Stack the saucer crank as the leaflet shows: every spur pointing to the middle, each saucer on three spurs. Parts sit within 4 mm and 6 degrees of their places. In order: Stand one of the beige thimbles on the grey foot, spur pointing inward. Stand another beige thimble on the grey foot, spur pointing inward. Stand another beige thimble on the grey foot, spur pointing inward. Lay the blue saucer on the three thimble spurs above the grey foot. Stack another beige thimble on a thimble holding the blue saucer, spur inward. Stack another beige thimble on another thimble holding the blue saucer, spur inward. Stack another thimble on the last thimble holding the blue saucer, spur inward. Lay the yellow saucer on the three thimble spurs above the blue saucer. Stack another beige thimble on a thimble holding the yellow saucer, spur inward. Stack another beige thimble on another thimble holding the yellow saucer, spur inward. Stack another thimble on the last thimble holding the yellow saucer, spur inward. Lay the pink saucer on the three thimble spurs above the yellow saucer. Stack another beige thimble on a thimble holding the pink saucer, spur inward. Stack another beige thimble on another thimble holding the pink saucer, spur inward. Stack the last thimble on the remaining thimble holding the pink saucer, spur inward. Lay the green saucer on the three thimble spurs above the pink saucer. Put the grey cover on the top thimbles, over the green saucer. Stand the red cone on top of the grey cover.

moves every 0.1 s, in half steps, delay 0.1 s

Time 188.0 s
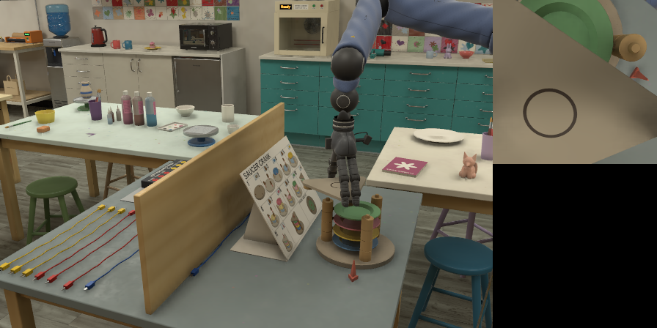C520 R567644588500600500513500401152t500402673i515594676m485593677e607517678

hold
hold
R520498501
R539502502
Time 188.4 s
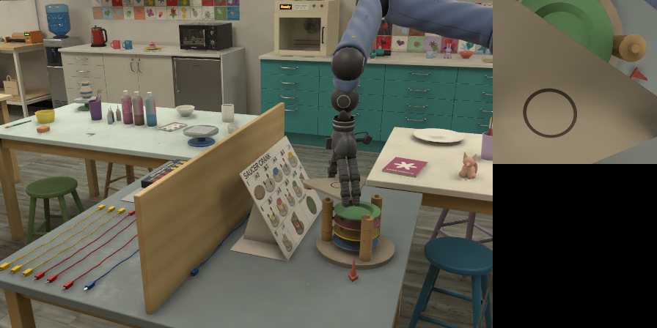C520 R568645588500600500513500401152t500402673i515594676m485593677e607517679

R553508505
R556512506
R547516505
R537518501
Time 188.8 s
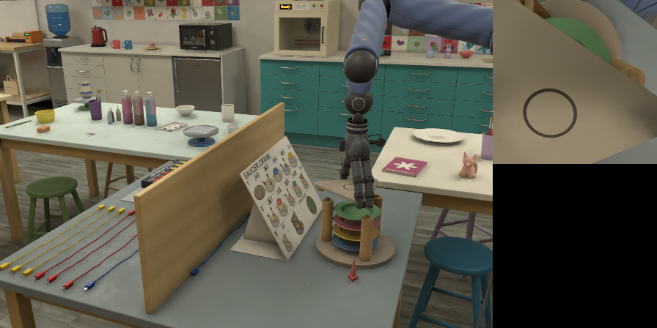C520 R579648590500600500513500401152t500402673i515594676m485593677e610520683

R523522500e503518507
R510522498e500518504
R504520499e499518503
R501518497e500516504
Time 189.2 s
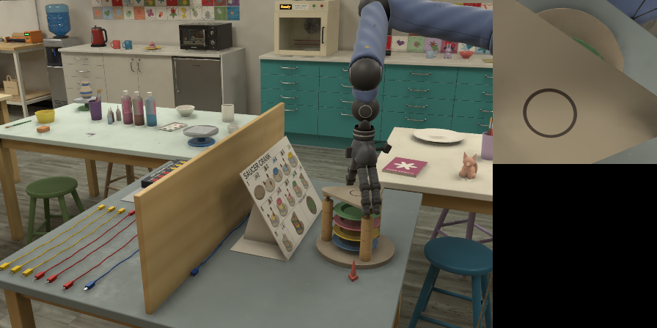C520 R582653590500600500513500401152t500402673i515594676m485593677e610524683

R501516497e499516503
R501512497e499514503
R501504497e501508504
Re504502505
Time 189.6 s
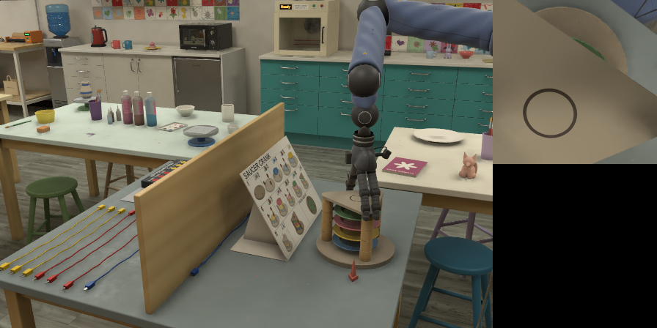C520 R582657590500600500513500401152t500402673i515594676m485593677e609526683

hold
R501498497
R501500497t500510504i500491503m500492503
Rt500503501i500497501m500497501
R501496497t500499500i500501500m500501500
Rt500498499i500502499m500502499
